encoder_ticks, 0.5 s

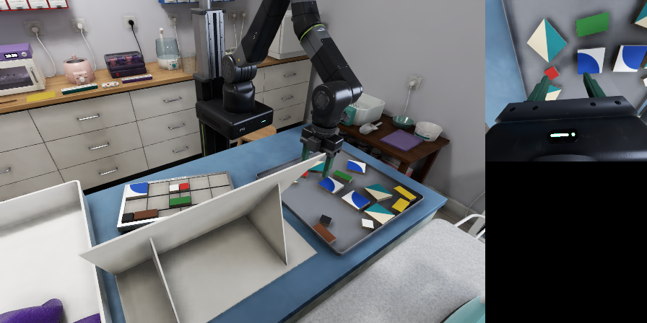R joints 6 48 79 -1 53 83, 593 -128 59, -1 -1 -100, 100 2 -1, 67. Torso joints 495. Base. Camera 944 -711 541, -62 52 -58, 64 77 1
2122,2595,2948,2041,2653,2991,67,495,0,0,2048

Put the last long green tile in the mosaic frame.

2023,2651,2866,2047,2676,3018,67,495,0,0,2048
